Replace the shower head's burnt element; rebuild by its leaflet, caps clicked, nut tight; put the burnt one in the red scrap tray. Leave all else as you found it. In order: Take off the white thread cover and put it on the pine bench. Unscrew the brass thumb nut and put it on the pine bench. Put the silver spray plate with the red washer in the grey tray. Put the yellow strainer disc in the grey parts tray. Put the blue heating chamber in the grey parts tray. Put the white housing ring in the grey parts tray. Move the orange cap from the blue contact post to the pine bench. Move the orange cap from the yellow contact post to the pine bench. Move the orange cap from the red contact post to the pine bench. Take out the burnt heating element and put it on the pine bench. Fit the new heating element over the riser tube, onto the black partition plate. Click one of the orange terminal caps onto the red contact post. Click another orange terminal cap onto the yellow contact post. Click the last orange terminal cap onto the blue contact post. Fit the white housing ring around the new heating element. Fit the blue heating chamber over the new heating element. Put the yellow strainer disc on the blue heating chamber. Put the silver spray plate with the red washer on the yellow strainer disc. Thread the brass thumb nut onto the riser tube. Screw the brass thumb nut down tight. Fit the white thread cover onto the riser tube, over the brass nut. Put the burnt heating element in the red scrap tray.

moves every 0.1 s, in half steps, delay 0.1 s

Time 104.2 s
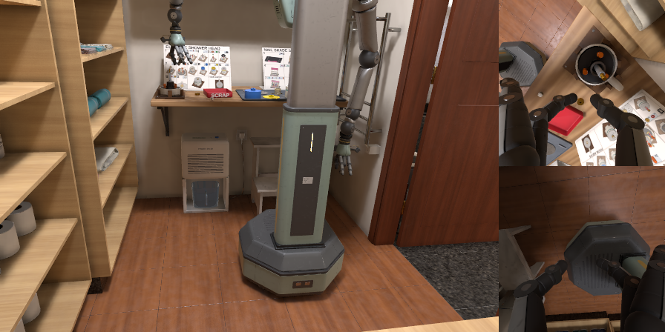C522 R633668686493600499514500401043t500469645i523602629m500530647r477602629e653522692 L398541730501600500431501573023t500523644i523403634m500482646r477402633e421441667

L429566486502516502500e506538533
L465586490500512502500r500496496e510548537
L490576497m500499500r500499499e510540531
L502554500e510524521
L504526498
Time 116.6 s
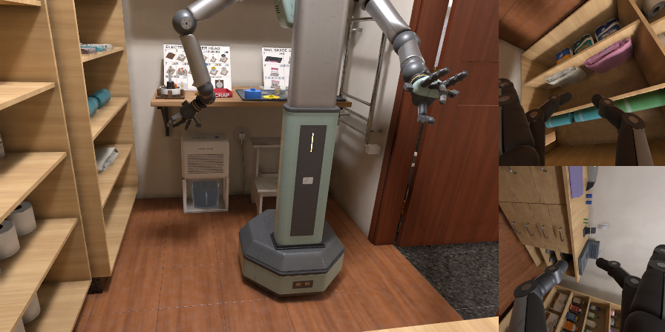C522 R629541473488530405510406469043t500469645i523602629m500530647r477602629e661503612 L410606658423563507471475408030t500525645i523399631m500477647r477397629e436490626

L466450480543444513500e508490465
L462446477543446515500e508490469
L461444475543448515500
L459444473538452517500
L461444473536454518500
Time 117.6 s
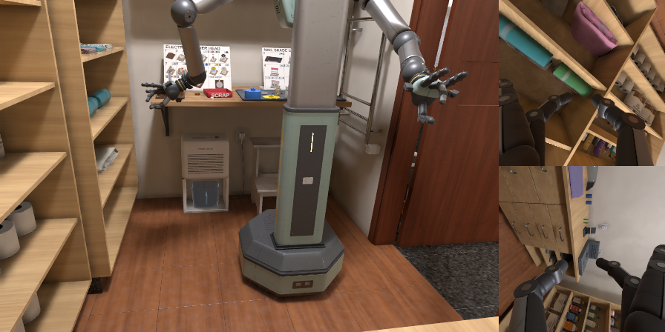C522 R629541473488530405510406469043t500469645i523602629m500530647r477602629e661502612 L389577643417549474552553433030t500525645i523399631m500477647r477397629e438481608

L476456483522474517500e497484492
L480462485518480514500e495482495
L483466488517484512500e497484494
L487474490513486510500e496486496
L491480493509490507500e496490498
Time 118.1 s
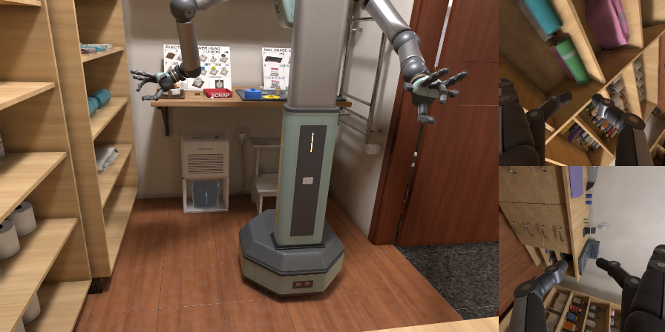C522 R629541473488530405510406469043t500469645i523602629m500530647r477602629e661502612 L383565638417545466556571458030t500525645i523399631m500477647r477397629e439477604

L494484497505494505500
L498492500504496502500
hold
L502498502
hold
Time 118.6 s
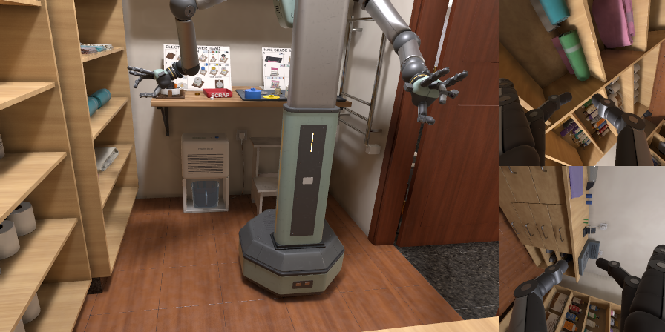C522 R629541473488530405510406469043t500469645i523602629m500530647r477602629e661503612 L381563636418544463556576466030t500525645i523399631m500477647r477397629e439476603

hold
hold
hold
L500498504
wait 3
L503500506
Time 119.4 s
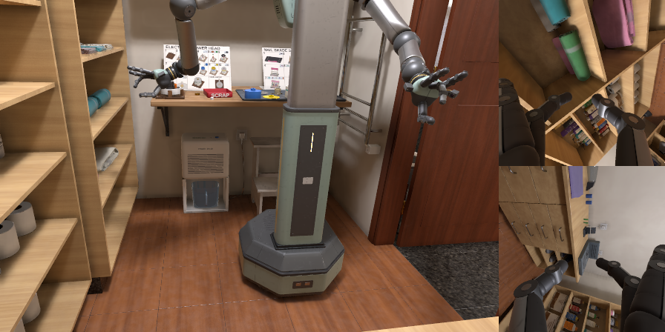C522 R629541473488530405510406469043t500469645i523602629m500530647r477602629e661503612 L381562637418543463555576466030t500525645i523399631m500477647r477397629e439476603

L502502514506498501500
L499504526516496502500
L496506538524494503500e522522488
L494508552532492504500e528530487
L491506561542490503500e538542484
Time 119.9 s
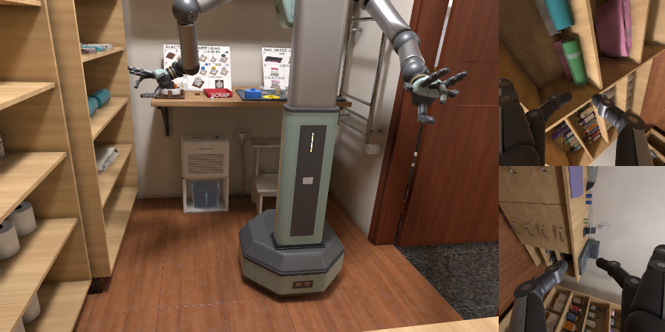C522 R629541473488530405510406469043t500469645i523602629m500530647r477602629e661502612 L380564645419548467555581482030t500525645i523399631m500477647r477397629e443482602

L488502567548488504500e549552482
L484498571554486504500e558560487
L480494568560484503500e563564491
L477488562564482504500e571568496
L478486552566478504500e578572503
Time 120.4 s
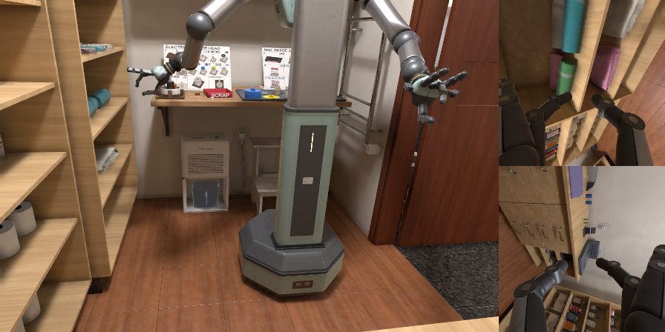C522 R629541473488530405510406469043t500469645i523602629m500530647r477602629e661502612 L375564662421559482553580528030t500525645i523399631m500477647r477397629e454494600

L479486542566478502500e581570514
L482486530564478502500e582566520
L488490519562478501500e582560526
L495496509561478499500e581554530
L502500504557480499500e577548533
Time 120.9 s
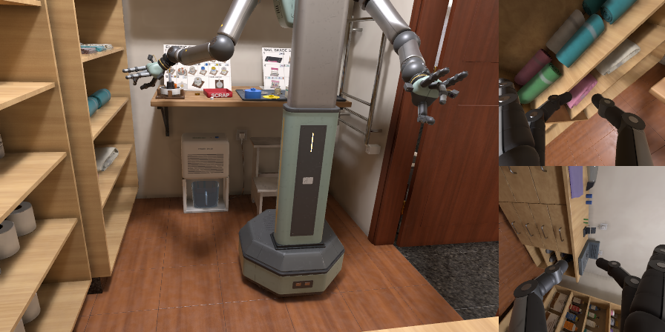C522 R629541473488530405510406469043t500469645i523602629m500530647r477602629e661502612 L370562670423564503540546579030t500525645i523399631m500477647r477397629e476513604

L508502499549480498500
L511504495543482497500e562532534
L513508495536486498500e555524533
L513508495528490499500e543518525
L510506497518492498500e530512518
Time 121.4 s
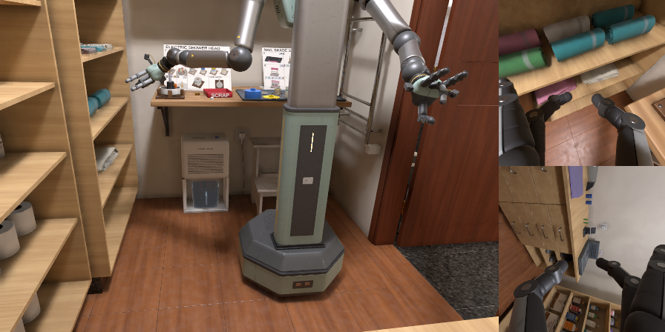C522 R629541473488530405510406469043t500469645i523602629m500530647r477602629e661502612 L373563670423562516526507596030t500525645i523399631m500477647r477397629e494523613

L508504499510494497500e517506512
hold
hold
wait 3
R502500502 L500500502
R502506502e498510500 L500506502e502510500
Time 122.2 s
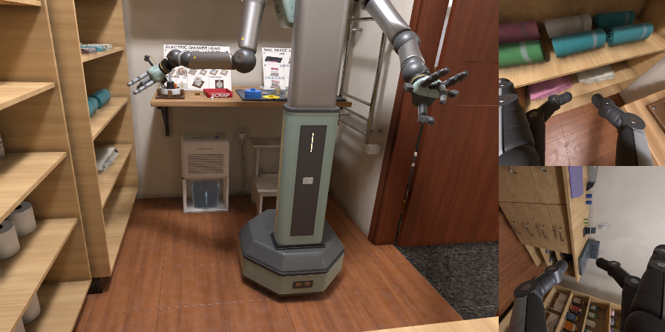C522 R629541473488530405510406469043t500469645i523602629m500530647r477602629e661502612 L374564669424562518523500597030t500525645i523399631m500477647r477397629e498525616

R500514502e500518500 L502514502e502518500
R500522502e500524500 L502522502e502524498
R502524502e500528500 L500526502e500528498
R502532502e500534500 L500532502e500534498
R502538502e500540500 L502538502e502540500
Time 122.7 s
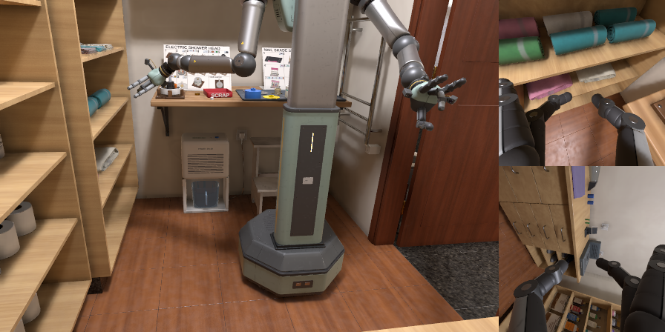C522 R629546473488530405510406469043t500469645i523602629m500530647r477602629e661507612 L374569669424562518523500597030t500525645i523399631m500477647r477397629e498530616

R502540502e498542500 L502542502e502542500
R502546502e496542500 L500548502e502542500
R500550502e496542498 L500550502e502542500
R500544502e498542500 L502544504e502542500
R502542502e498542500 L502544502e502542500
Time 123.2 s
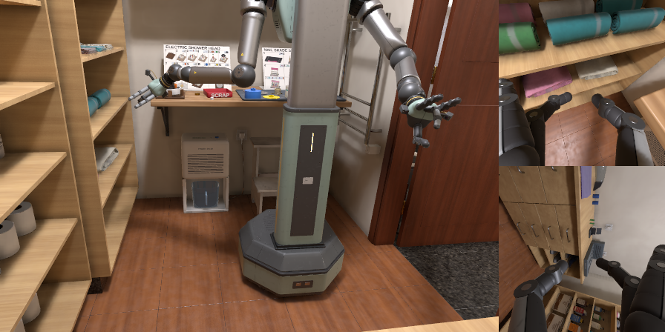C522 R629559473488530405510406469043t500469645i523602629m500530647r477602629e660519612 L374582669424562518523500597030t500525645i523399631m500477647r477397629e498541616

R502540502e498542500 L502542502e502540500
R502536502e500540500 L502538502e500540498
R500536502e500540500 L500536502e500540498
R500540502e500540500 L500540502e502540500
R500538502e500540500 L500538502e502540500
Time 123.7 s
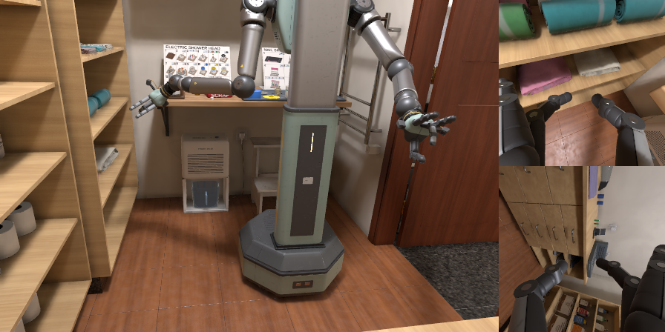C522 R629570473488530405510406469043t500469645i523602629m500530647r477602629e660530612 L374593669424562518523500597030t500525645i523399631m500477647r477397629e498553616

R502538502e500540500 L502540502e502540498
R502538502e500540500 L502540502e502540498
R502536502e500538500 L500536500e502538498
R502536502e500538500 L500536500e502538498
R502540502e498540500 L502542502e502540500
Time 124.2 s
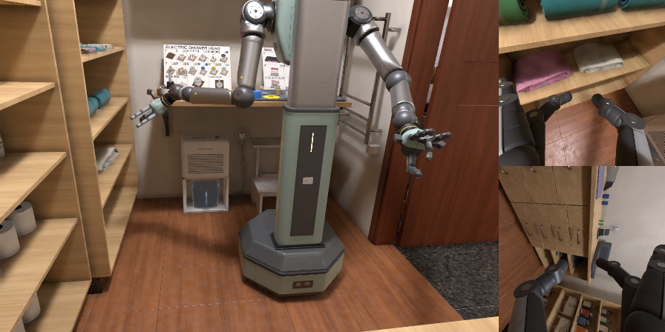C522 R629581473488530405510406469043t500469645i523602629m500530647r477602629e660541612 L374604669424562518523500597030t500525645i523399631m500477647r477397629e498564617

R500540502e498540500 L502540502e502540500
R500538502e500540498 L500538502e500540498
R500536502e502540498 L500538502e500542498
R500538502e500540500 L500540502e502540500
R502540502e498540500 L502542502e502540500
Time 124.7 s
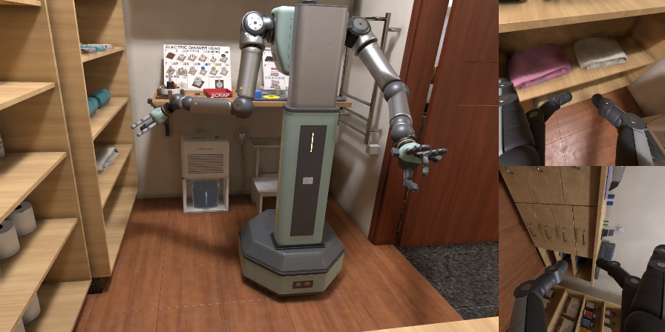C522 R629593473488530405510406469043t500469645i523602629m500530647r477602629e660553612 L374616669424562518523500597030t500525645i523399631m500477647r477397629e498575616

R502540502e498540500 L502540502e502540498
R502536502e500540500 L500538502e502540498
R500536502e500540500 L500536500e500540498
R500540502e500540498 L500540502e502542498
R500538500e500540498 L502538502e502540498
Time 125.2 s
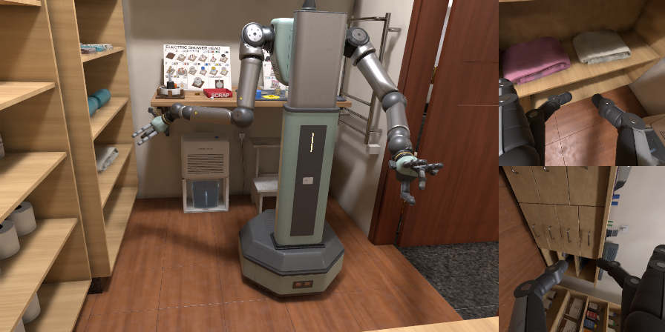C522 R629604473488530405510406469043t500469645i523602629m500530647r477602629e660564612 L374627669424562518523500597030t500525645i523399631m500477647r477397629e498586617

R502538500e500540500 L502538502e502540498
R502540502e500542500 L500540500e502540500
R502542502e500542500 L500542502e502542500
R500540502e500542500 L500540502e502542498
R500540502e500542500 L500542502e502542498
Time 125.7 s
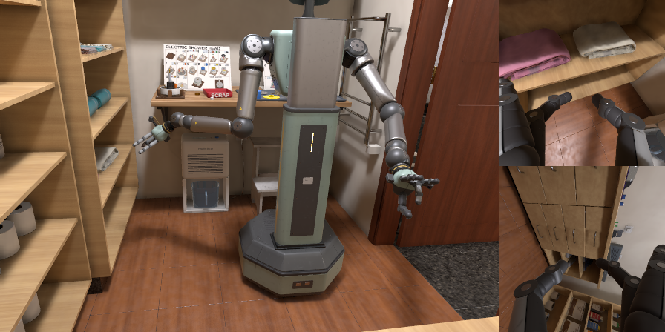C522 R629616473488530405510406469043t500469645i523602629m500530647r477602629e660575612 L374638669424562518523500597030t500525645i523399631m500477647r477397629e498597617

R502542502e498542500 L500542500e502542498
R502538502e500540500 L502538502e502540498
R500536502e500540500 L502538502e502540498
R500538502e498540500 L500542502e502540500
R500538502e500540500 L500538500e502540500
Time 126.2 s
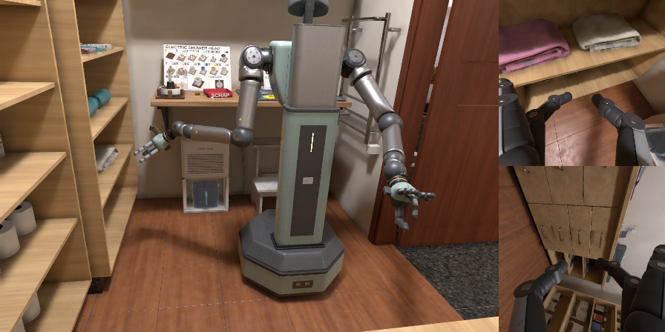C522 R629627473488530405510406469043t500469645i523602629m500530647r477602629e660587612 L374650669424562518523500597030t500525645i523399631m500477647r477397629e498609616

R500536500e500540500 L500536500e502540498
R502538500e500540500 L502538502e500540498
R502534502e502540500 L502536502e500540498
R502526502e506538501 L500528502e500538498
R500522502e504530500 L500522502e500530498
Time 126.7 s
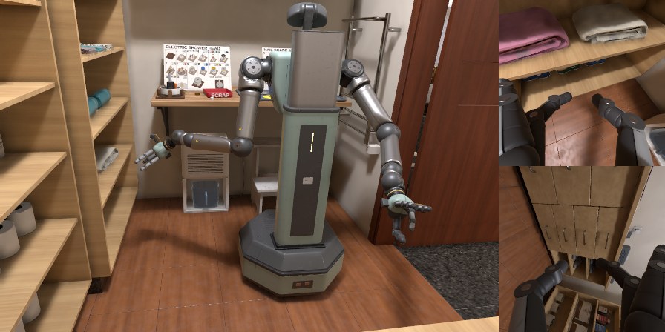C522 R629637473488530405510406469043t500469645i523602629m500530647r477602629e660598612 L374660669424562518523500597030t500525645i523399631m500477647r477397629e498620616

R500514500e500518498 L500514502e500518498
R500508500e498508500 L500508500e502508498
hold
hold
hold
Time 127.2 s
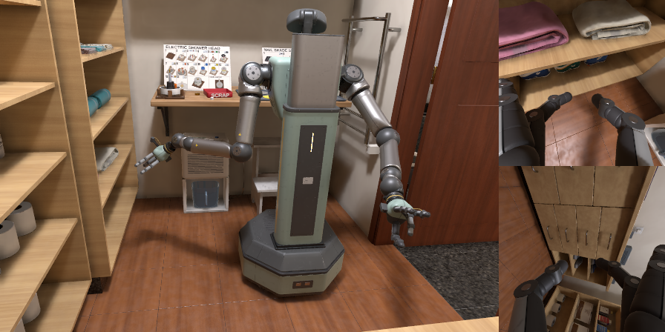C522 R629641473488530405510406469043t500469645i523602629m500530647r477602629e661603612 L374664669424562518523500597030t500525645i523399631m500477647r477397629e498625616

hold
R502502502 L500502502
R502506502e500508500 L500508502e502508500
R500514502e500516500 L500514502e502518500
R500522502e500524500 L502522500e502524498
R500526500e500530500 L502528500e502530498
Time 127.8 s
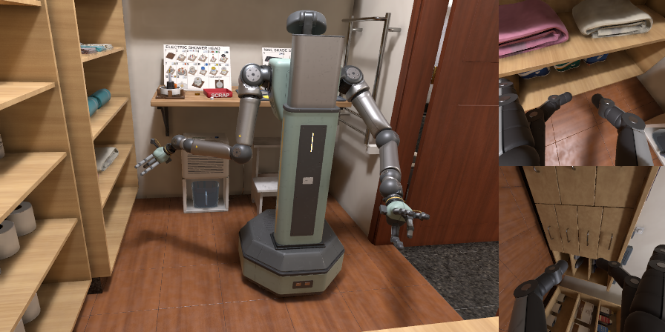C522 R629644473488530405510406469043t500469645i523602629m500530647r477602629e661604612 L374667669424562518523500597030t500525645i523399631m500477647r477397629e498627616

R500534502e500536500 L500536502e502536498
R502540502e500540500 L500540502e500540500
R502548502e498542500 L500548502e502542500
R500550500e494542497 L500550502e502542502
R500546500e496542500 L500546502e502542500
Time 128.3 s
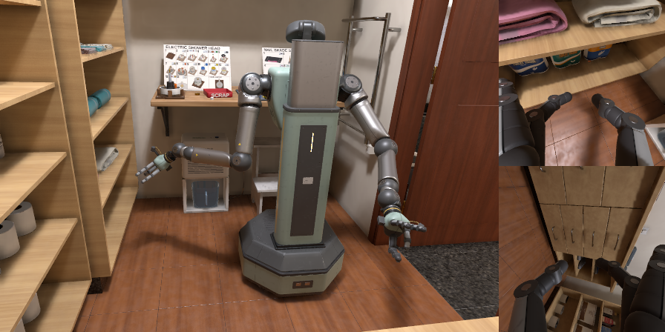C522 R629655473488530405510406469043t500469645i523602629m500530647r477602629e660614612 L374678669424562518523500597030t500525645i523399631m500477647r477397629e498637616

R500540502e500542500 L502540500e502542498
R500540502e500544500 L502542500e502542498
R502540500e498542500 L500542500e502542500
R502542502e498542500 L500542502e502540500
R500538502e500540500 L500540502e502540498
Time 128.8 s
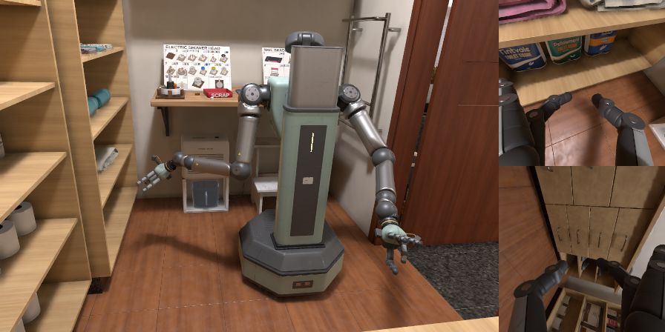C522 R629669473488530405510406469043t500469645i523602629m500530647r477602629e660628612 L374692669424562518523500597030t500525645i523399631m500477647r477397629e498651617

R500536500e500540500 L500538500e502540498
R500538500e500540500 L500538500e502542498
R500542502e500542500 L502542500e502542500
R502538502e500540500 L500540502e502540498
R502538502e500540500 L500538502e500540498
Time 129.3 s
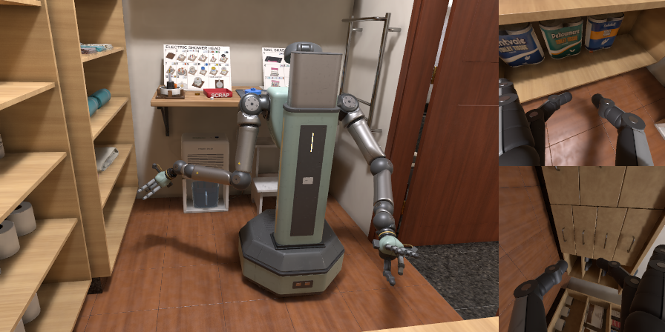C522 R629679473488530405510406469043t500469645i523602629m500530647r477602629e660637612 L374702669424562518523500597030t500525645i523399631m500477647r477397629e498660617

R500538500e500540500 L500540500e502540500
R500538500e500540500 L500540500e502540500
R500538500e500540500 L500538502e502540498
R500540502e500540500 L500540502e502540498
R500540502e500540500 L502540500e502540498
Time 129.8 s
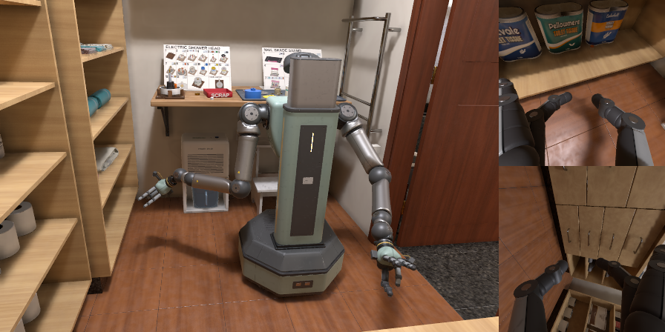C522 R629691473488530405510406469043t500469645i523602629m500530647r477602629e660651612 L374714669424562518523500597030t500525645i523399631m500477647r477397629e498673617

R502538500e500540500 L502538500e502540498
R502538500e500540500 L500540500e502540500
R500538502e500540500 L500540502e500540500
R500538502e500540500 L500538502e500540500
R500540500e498540500 L500538500e502540500
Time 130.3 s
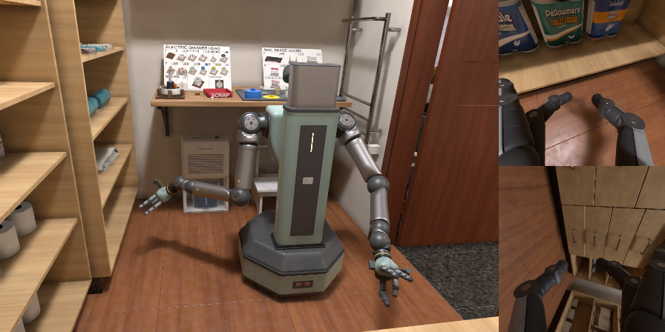C522 R629701473488530405510406469043t500469645i523602629m500530647r477602629e660660612 L374724669424562518523500597030t500525645i523399631m500477647r477397629e498682617

R500538500e500540500 L500538500e502540498
R500538500e500542500 L500540500e502540498
R502538502e500542500 L500540502e500540498
R500540502e500540500 L500540502e502540500
R500536500e500538500 L500538500e502540500
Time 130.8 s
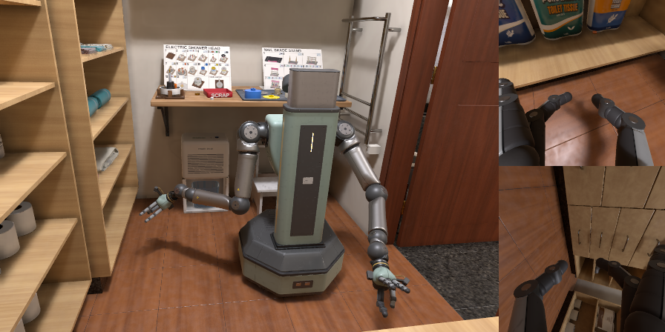C522 R629712473488530405510406469043t500469645i523602629m500530647r477602629e660671612 L374735669424562518523500597030t500525645i523399631m500477647r477397629e498693616

R500538500e500540500 L502540500e502540498
R500538502e500542500 L500540500e502540498
R500536500e500540500 L500536500e502540500
R502536500e502540500 L500536502e500540498
R500532500e504540500 L500532500e500540498
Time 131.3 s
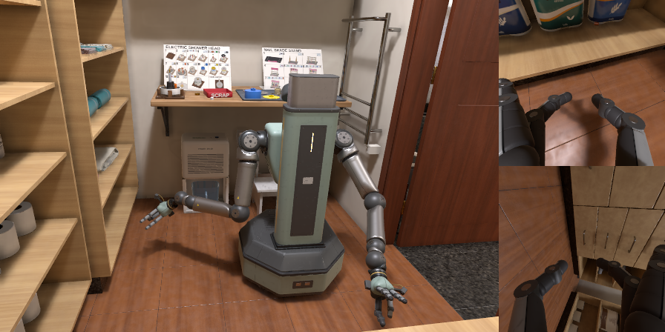C522 R629724473488530405510406469043t500469645i523602629m500530647r477602629e660684612 L374747669424562518523500597030t500525645i523399631m500477647r477397629e498707616

R500526502e504536500 L500526500e500536498
R502518502e504524500 L500518500e502526498
R502508500e500512500 L500510500e500512498
R500504500
hold
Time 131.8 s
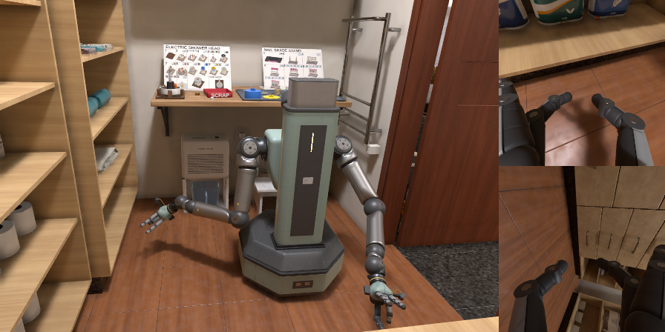C522 R629728473488530405510406469043t500469645i523602629m500530647r477602629e661690612 L374752669424562518523500597030t500525645i523399631m500477647r477397629e498712616

hold
hold
B501503500
B504510500
B508521500
B513532501
